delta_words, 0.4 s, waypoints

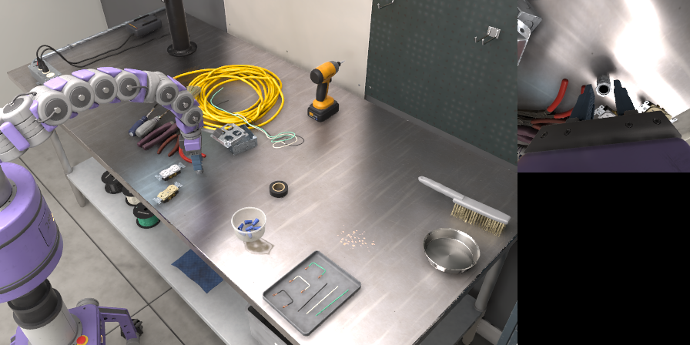R -284 1134 1329, 0 100 1, 6 1 -100, 36. Base. Camera 1178, -4 67 74, 100 7 0

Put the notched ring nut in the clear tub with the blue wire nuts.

R down 1 cw 20 B500500500
